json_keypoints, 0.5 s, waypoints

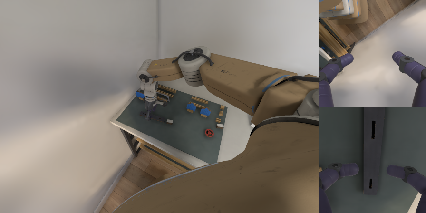R 466 -223 34, -1 0 -100, -64 77 1, 38, tips 0 -28 130, 0 27 130. L 180 299 503, 0 1 -100, 4 100 1, 60, tips 0 39 146, 0 -38 146. Base. Head -31 52. Camera 81 -38 650, 53 -33 -78, -52 -85 0
{"right": {"points": [467.3, -222.8, 153.8, 484.7, -245.2, 33.6, 447.8, -200.4, 33.9], "thumb": [0.0, -27.5, 130.3], "index": [0.0, 27.1, 130.5]}, "left": {"points": [179.4, 298.1, 622.8, 181.5, 338.8, 503.1, 178.1, 259.1, 502.5], "thumb": [0.0, 38.6, 145.8], "index": [0.0, -37.8, 146.4]}, "base": [0.0, 0.0, 0.000], "head": [-0.549, 0.900]}

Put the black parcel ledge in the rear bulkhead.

{"right": {"points": [468.4, -223.2, 122.1, 486.7, -245.5, 2.0, 450.0, -200.3, 2.2], "index": [0.0, 26.6, 130.6]}, "left": {"points": [179.1, 297.3, 623.0, 181.2, 338.2, 503.3, 177.8, 258.1, 502.7], "thumb": [0.0, 38.8, 145.9], "index": [0.0, -38.1, 146.4]}, "base": [0.1, 0.1, 0.000]}
